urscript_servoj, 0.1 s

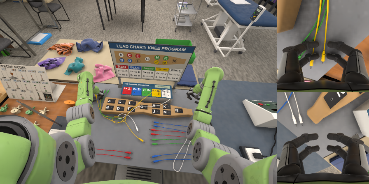R joints 17 28 4 84 67 -156 -3, 551 -340 870, 0 0 -100, 59 81 0, 20, tips 19 -18 130, 18 18 130, -18 18 130, -18 -17 130. L joints 24 15 45 23 31 -101 -51, 548 402 759, 0 0 -100, -52 85 0, 19, tips 19 18 131, 18 -17 131, -18 -17 130, -18 18 131. Torso joints 706. Base. Camera 105 8 1542, 57 6 -82, 11 -99 0
servoj([0.2942, 0.4941, 0.0695, 1.4622, 1.1759, -2.7283, -0.0573]) # right
rq_move(215) # right
set_thumb([0.019, -0.018, 0.130]) # right
set_index([0.018, 0.018, 0.130]) # right
set_middle([-0.018, 0.018, 0.130]) # right
set_ring([-0.018, -0.017, 0.130]) # right
servoj([0.4143, 0.2685, 0.7904, 0.4077, 0.5484, -1.7631, -0.8897]) # left
rq_move(217) # left
set_thumb([0.019, 0.018, 0.131]) # left
set_index([0.018, -0.017, 0.131]) # left
set_middle([-0.018, -0.017, 0.130]) # left
set_ring([-0.018, 0.018, 0.131]) # left
set_torso([0.706])
set_base([0.000, 0.000, 0.0000])

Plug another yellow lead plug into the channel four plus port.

servoj([0.2940, 0.4942, 0.0701, 1.4618, 1.1770, -2.7297, -0.0560]) # right
set_thumb([0.019, -0.018, 0.131]) # right
set_index([0.018, 0.018, 0.131]) # right
servoj([0.4114, 0.2797, 0.7798, 0.4015, 0.5440, -1.7570, -0.8887]) # left
rq_move(216) # left
set_index([0.018, -0.018, 0.131]) # left
set_middle([-0.018, -0.018, 0.130]) # left
set_base([0.000, 0.000, -0.0002])
